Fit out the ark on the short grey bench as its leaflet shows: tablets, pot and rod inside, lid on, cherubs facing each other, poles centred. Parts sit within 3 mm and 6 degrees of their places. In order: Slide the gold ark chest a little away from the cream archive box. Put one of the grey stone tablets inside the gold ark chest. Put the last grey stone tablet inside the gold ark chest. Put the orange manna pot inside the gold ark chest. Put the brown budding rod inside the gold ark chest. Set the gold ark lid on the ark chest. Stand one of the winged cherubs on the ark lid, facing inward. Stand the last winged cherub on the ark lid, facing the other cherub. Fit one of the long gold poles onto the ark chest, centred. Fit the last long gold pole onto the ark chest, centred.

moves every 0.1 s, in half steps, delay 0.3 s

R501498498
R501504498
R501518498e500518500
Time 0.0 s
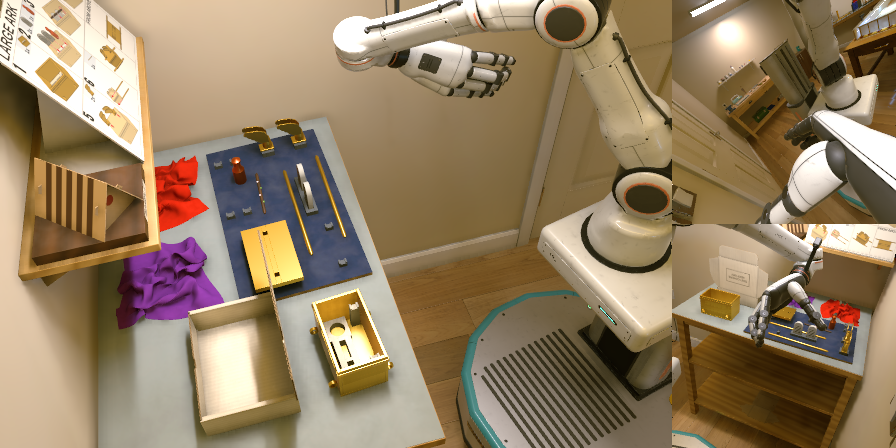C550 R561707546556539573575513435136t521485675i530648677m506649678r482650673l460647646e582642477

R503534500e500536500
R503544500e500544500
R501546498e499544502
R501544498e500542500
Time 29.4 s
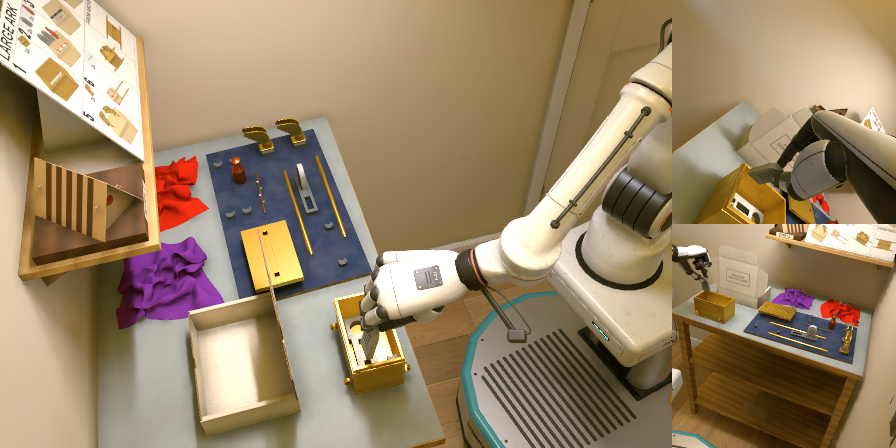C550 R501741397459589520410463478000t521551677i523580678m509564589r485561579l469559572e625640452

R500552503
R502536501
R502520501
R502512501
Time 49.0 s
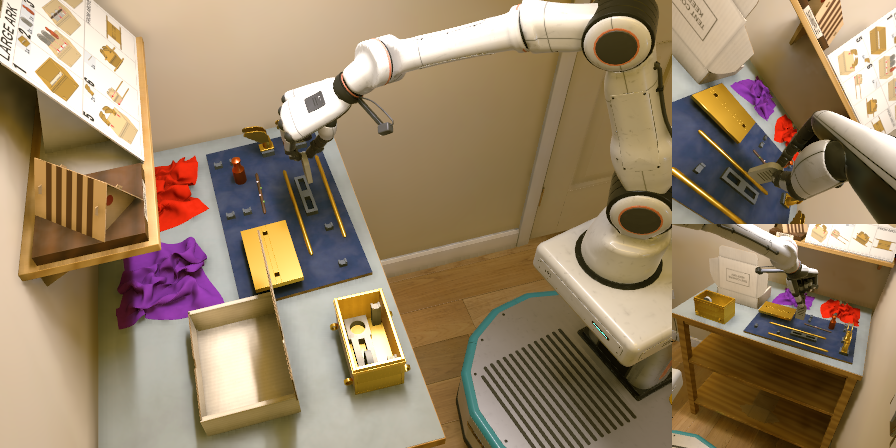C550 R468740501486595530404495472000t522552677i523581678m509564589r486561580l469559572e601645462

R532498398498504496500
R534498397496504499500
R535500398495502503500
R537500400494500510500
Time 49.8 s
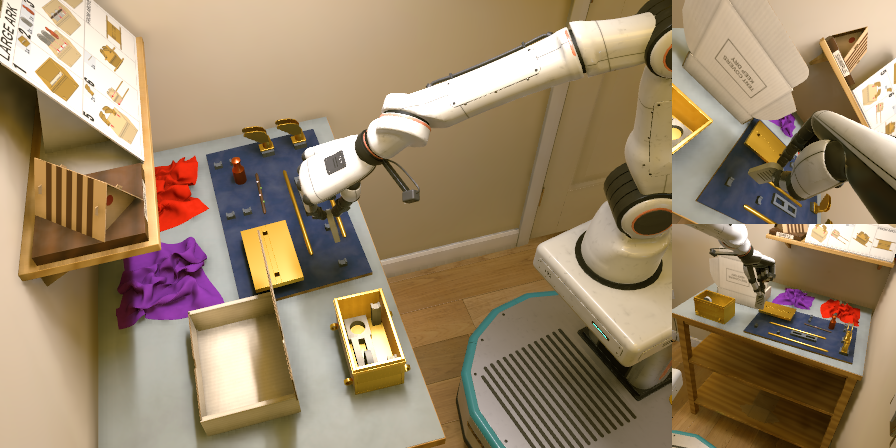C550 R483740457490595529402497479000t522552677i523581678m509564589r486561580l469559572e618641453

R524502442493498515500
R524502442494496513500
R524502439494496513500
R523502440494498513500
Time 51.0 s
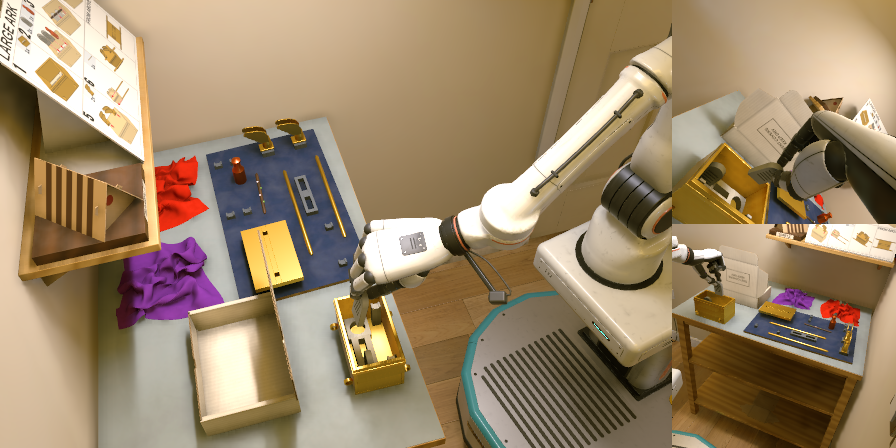C550 R498740411458589520410463477000t522552677i523581678m509564589r486561580l469559572e630640455

hold
hold
hold
R499500504
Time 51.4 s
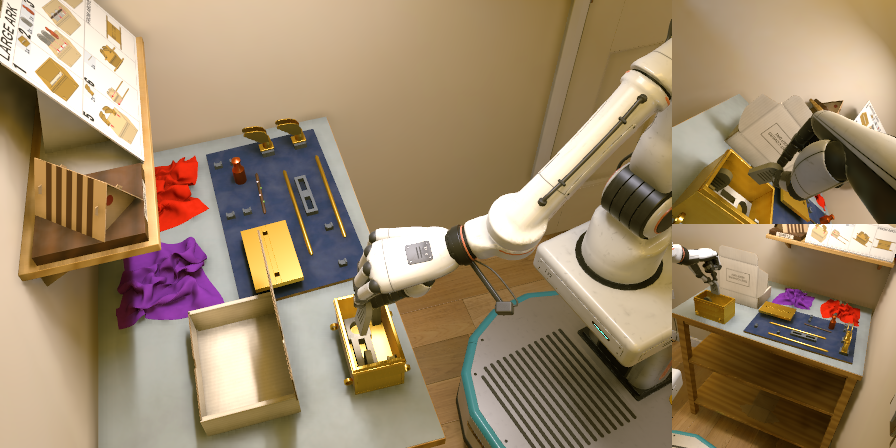C550 R499740409458589519410463477000t522552677i523581678m509564589r486561580l469559572e630640455

hold
hold
Rt502508498
hold
hold
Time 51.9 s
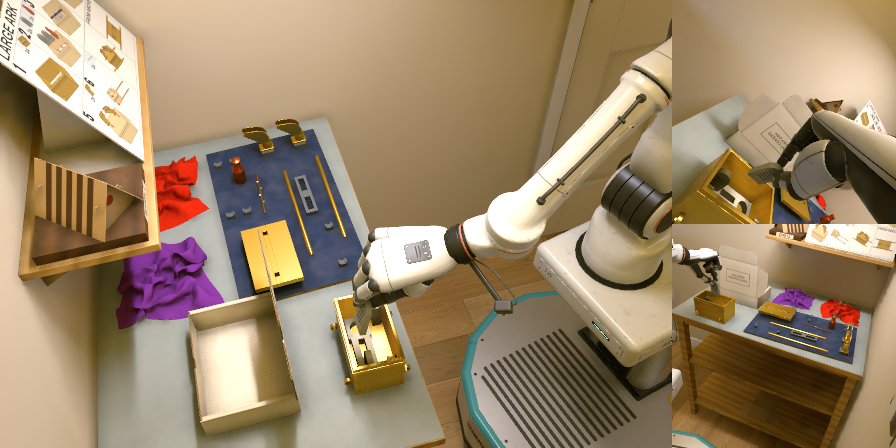C550 R498740409458589519410463477000t522552677i523581678m509564589r486561580l469559572e630640455

hold
hold
hold
hold
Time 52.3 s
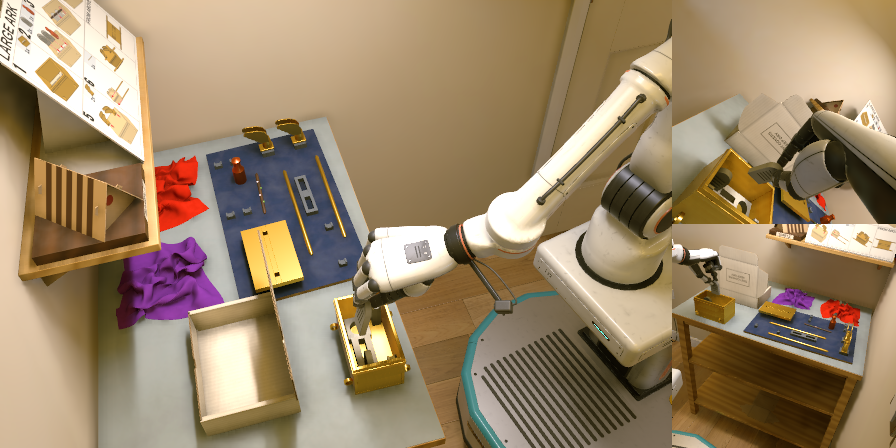C550 R498740409458589519410463477000t522552677i523581678m509564589r486561580l469559572e630640455

R499522502503502497500
R499546502502504494500
R499562502
R500560500500502497500
R502550501
R502538501
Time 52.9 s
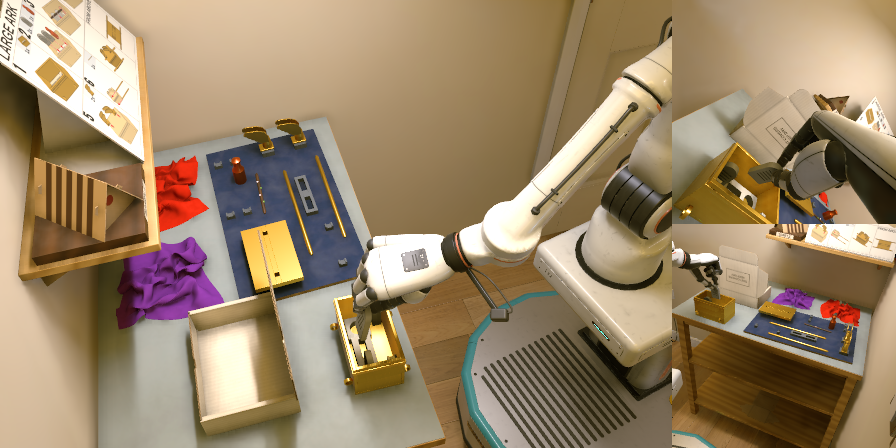C550 R498748410461590521409466478000t522552677i523581678m509564589r486561580l469559572e625640452

R502522501
R502512501
R502504501
R502502501
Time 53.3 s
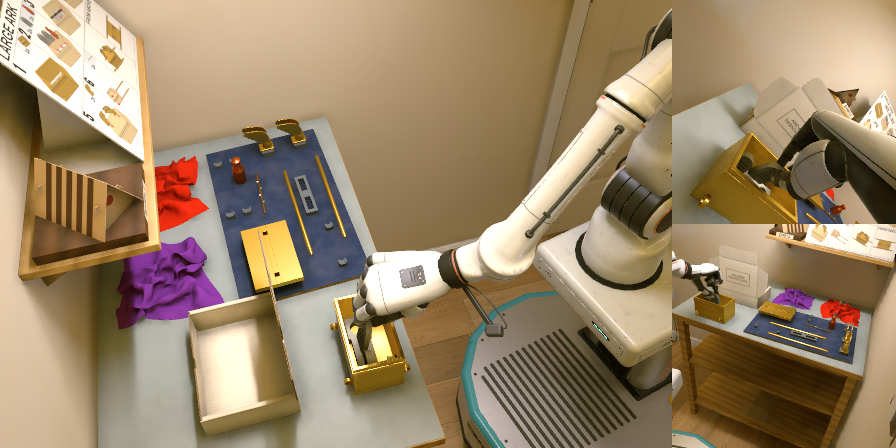C550 R498757410462590521408467479000t522552677i523581678m509564589r486561580l469559572e619641449

hold
hold
hold
R500504503
R500510503
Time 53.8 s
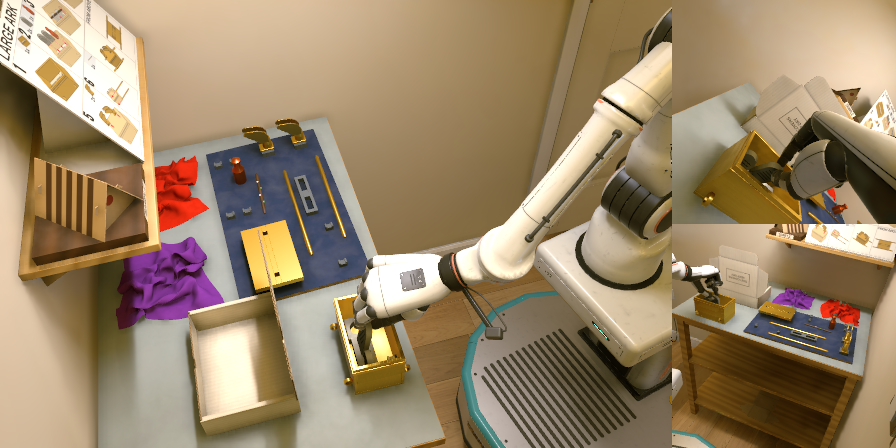C550 R498758410462590521408466479000t522552677i523581678m509564589r486561580l469559572e618641448

R502508501500502500500
R504504501
R506500502
R506500505
R506500505
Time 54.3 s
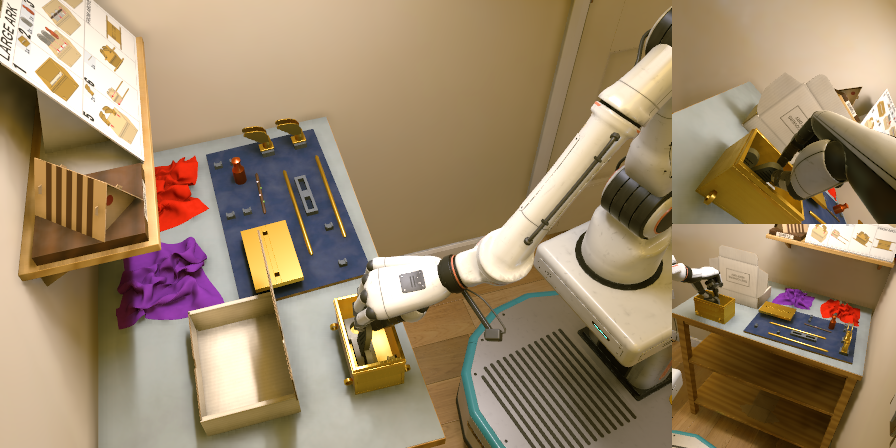C550 R499760410462590521408466479000t522552677i523581678m509564589r486561580l469559572e617641447

R506500505
R503500503501500498500
R497502500504500495500
R491502498505500491500
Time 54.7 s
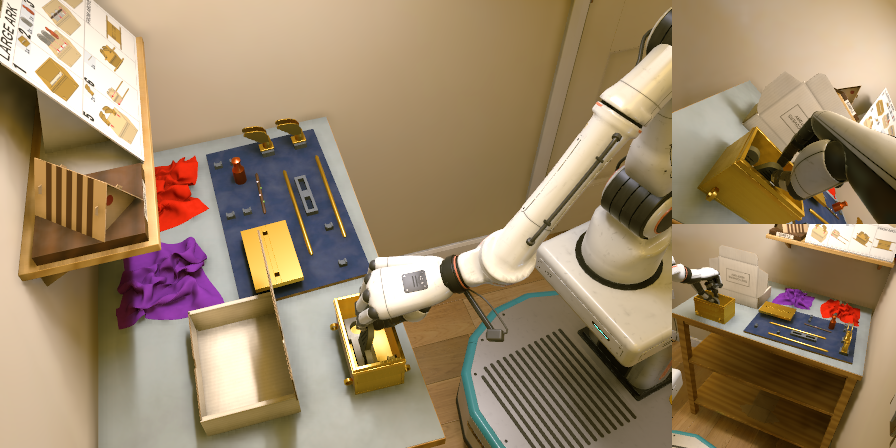C550 R500760411462590521408466480000t522552677i523581678m509564589r486561580l469559572e618641448

R490502496506500490500
R491500495505498491500
hold
R500498500501500498500
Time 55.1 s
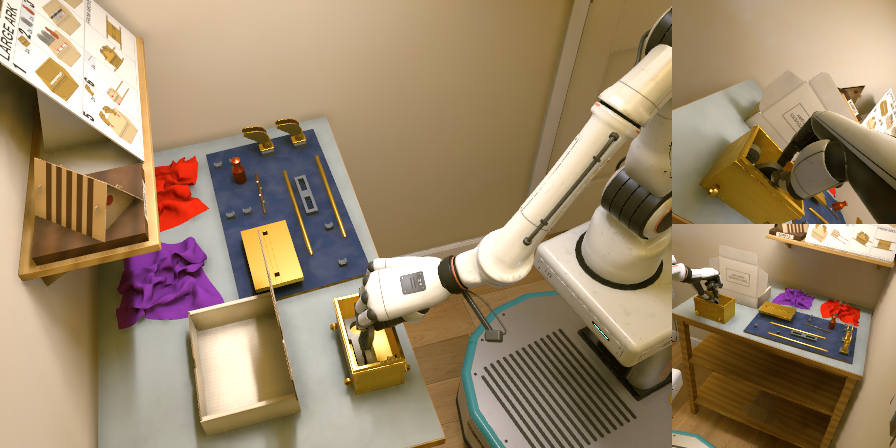C550 R499761410466591524407471479000t522552677i523581678m509564589r486561580l469559572e616641447

hold
hold
hold
R497502500503500497500
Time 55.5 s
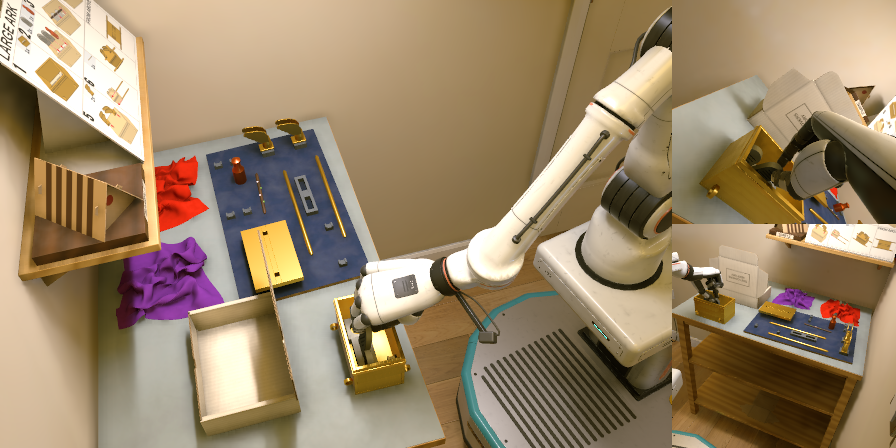C550 R498761410469592526406475477000t522552677i523581678m509564589r486561580l469559572e615641446

R493504496505500491500
R491504495506500490500
R493506496508500491500
R494504495508500491500
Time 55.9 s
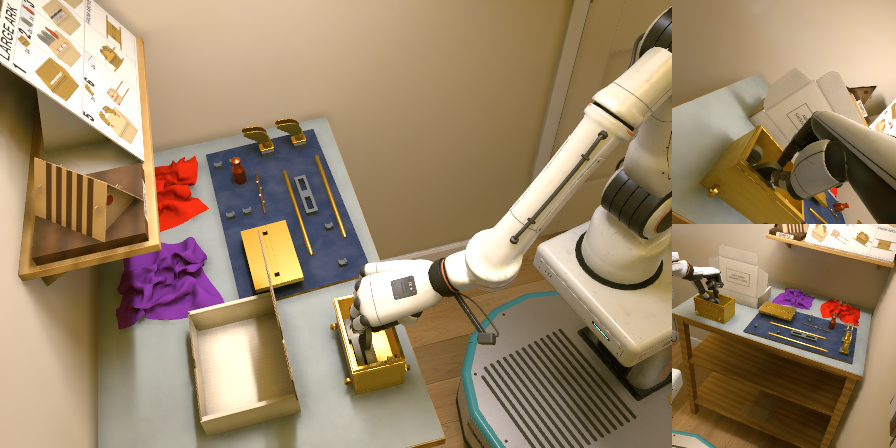C550 R498762409472592528405478477000t522552677i523581678m509564589r486561580l469559572e614642445

R494502495507500492500
hold
R499500502
hold
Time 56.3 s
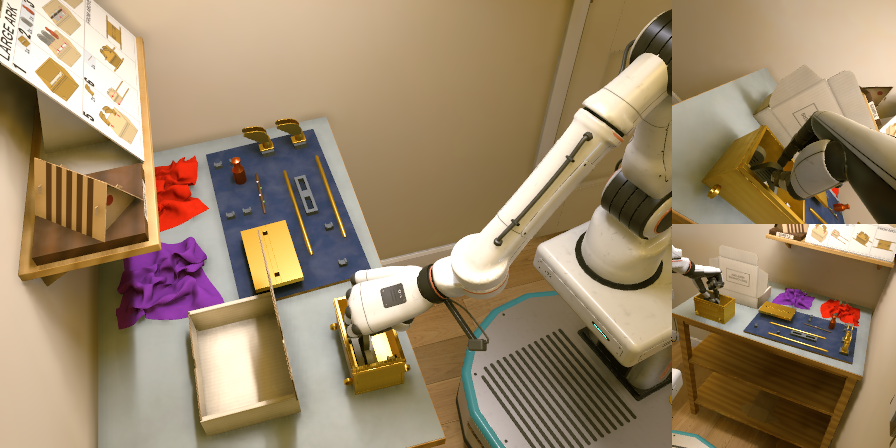C550 R496763408479592533404486476000t522552677i523581678m509564589r486561580l469559572e610642443

R502498501
hold
hold
hold
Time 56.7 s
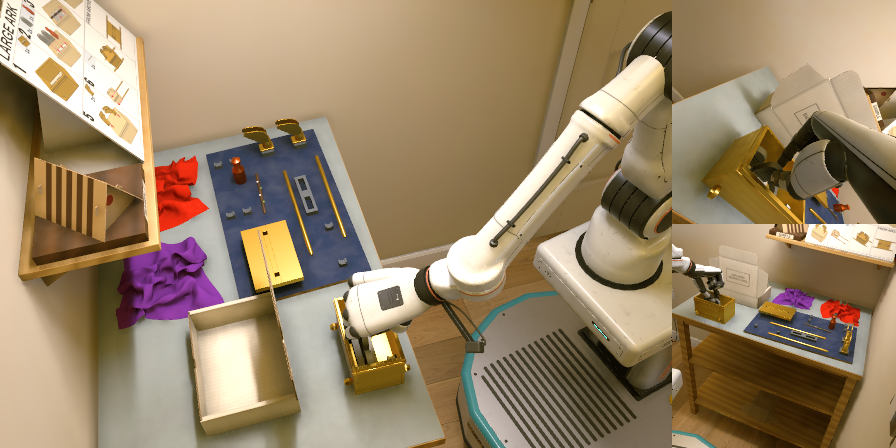C550 R496763408479592533404487476000t522552677i523581678m509564589r486561580l469559572e610643443

R502498501
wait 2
R502498501t500504499i500497499
R504498501t499500500i500499500
Rt500499500i500501500
R503498503t500498500i500502500
Rt501498500i500503500
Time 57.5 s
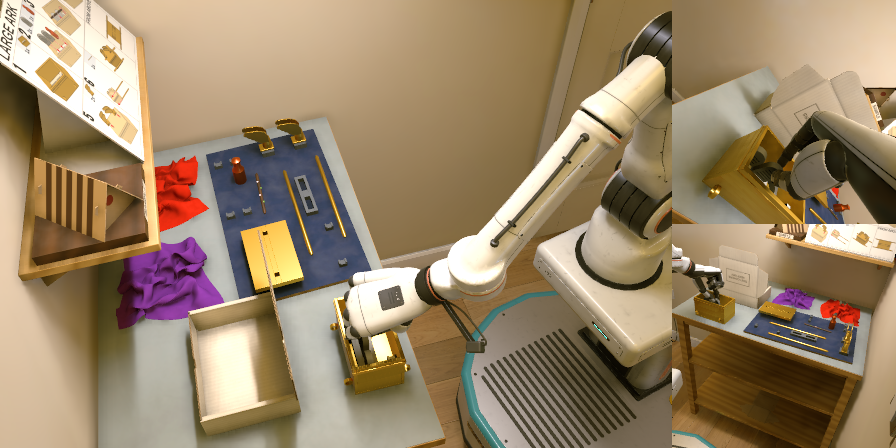C550 R496763408479592533404487476000t522552677i523581678m509564589r486561580l469559572e610642443

Rt500498500
Rt500497500i499503500
Rm500500503r500499502l500499502
Rt499499500i499501500m500498510r500499505l501497508
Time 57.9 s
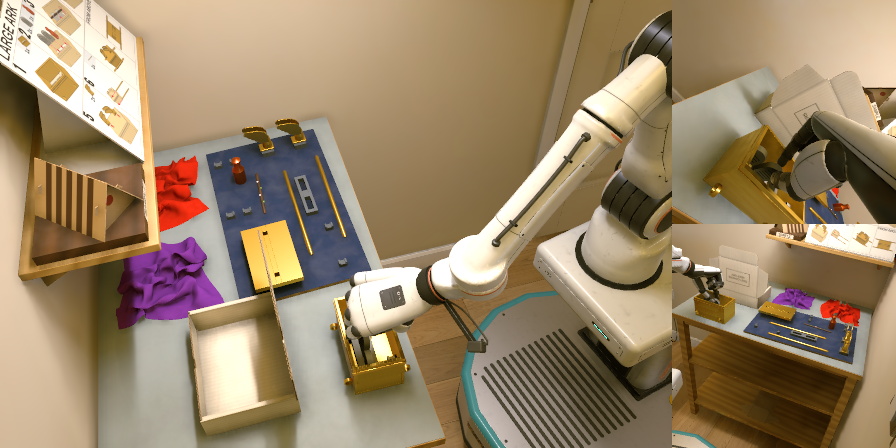C550 R497763408479592533404486476003t522549677i523584679m509564589r486561580l469559572e610642443

Rm500499507r500498505l500499506
R502494501t500499500i500501500m500496507r500497509l500499503
R502476501t500493499i499506499m500498506r500498507l501498504
R500456503498500499500t500488499i499512499r499501505l502498504
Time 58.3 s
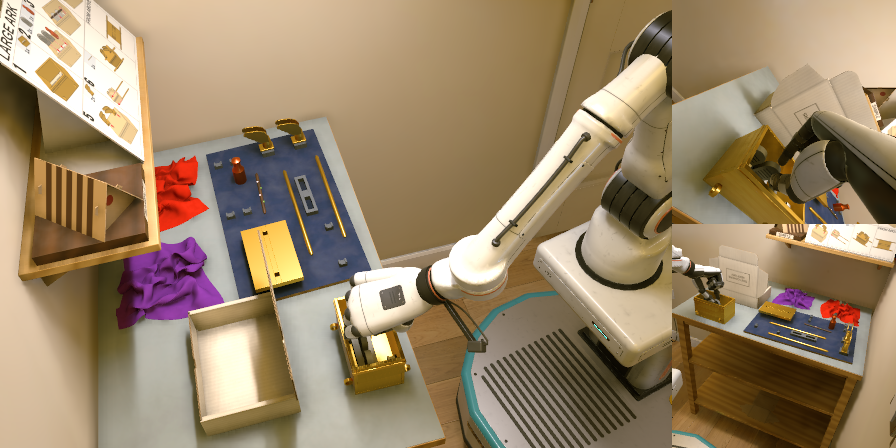C550 R497763408479592533404486476006t522547677i522586679m509562595r486560583l469557577e610642443

R497448513498502499500t500488500i499512500r500500503
R489450528497506500500m499501502r500500502l500500502
R474470554494510500500t500497500m499501502l500500502
R461488582492516501500r500499501
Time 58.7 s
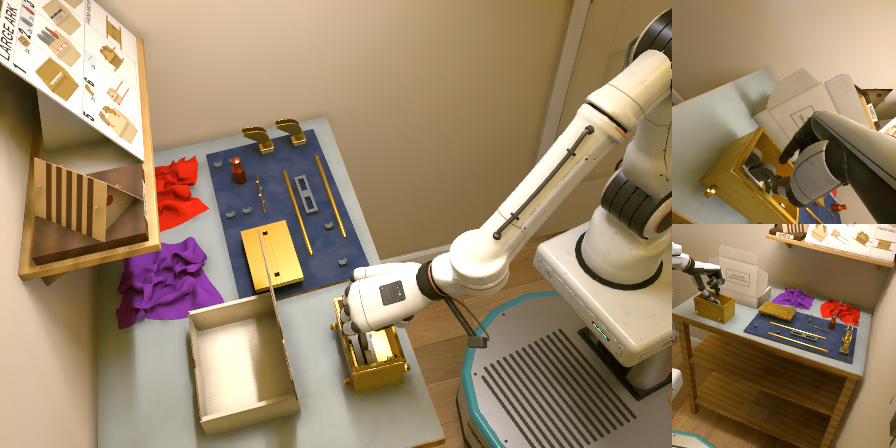C550 R496757409479592533404487476017t521539676i521594678m509560602r486558591l470555582e614641446

R455500598492518501500m500501502
R456498600493518502500
R457498598493518502500
R455498598492518503500
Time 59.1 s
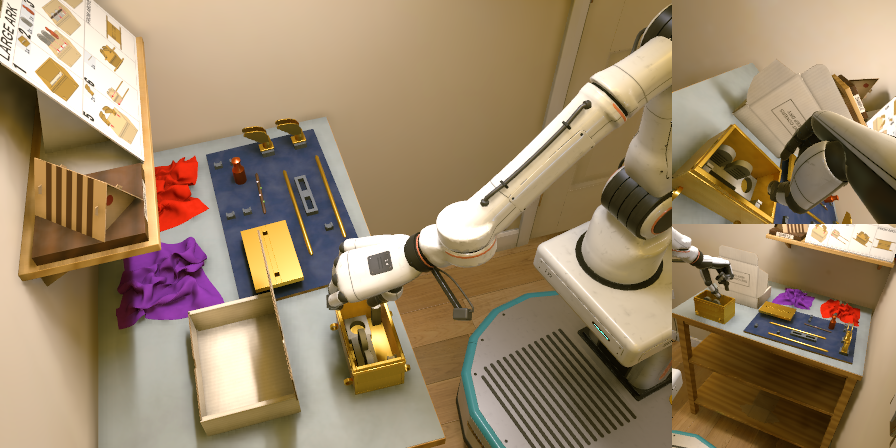C550 R490752422482594530402486485024t522534676i521599678m509561604r486557593l470555584e614641448

R455498598492518503500
R455496598492518503500
R453496597492518503500
R450498597493520502500
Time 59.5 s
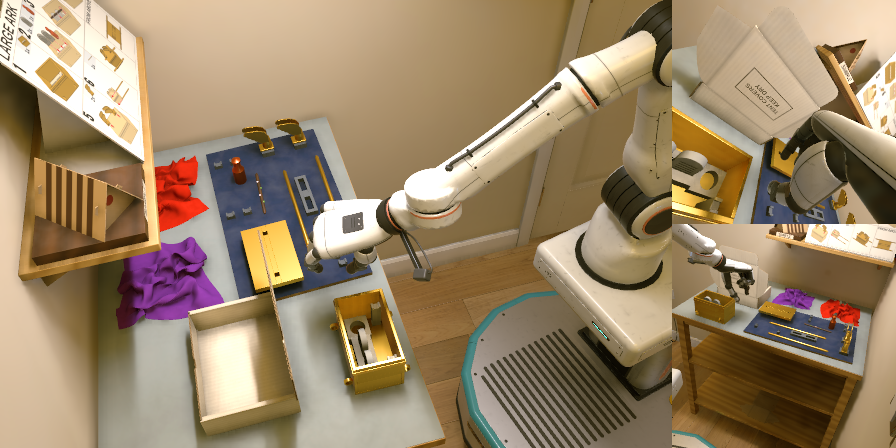C550 R480752443485596525401485499025t521534676i521599678m509561605r486557593l470555584e609642450

R450498594493518502500
R449496596492518503500
R447496595492518503500
R443496593493520505500
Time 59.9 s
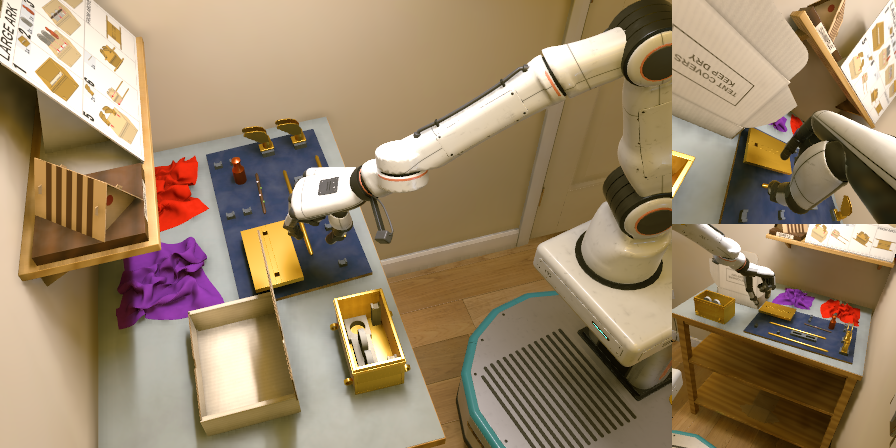C550 R470752463488597520402485514025t521534676i521599678m509561605r486557593l470555584e600644454

R441496592495520503500
R441496592493518502500
R440498591492518503500
R441498589493518505500
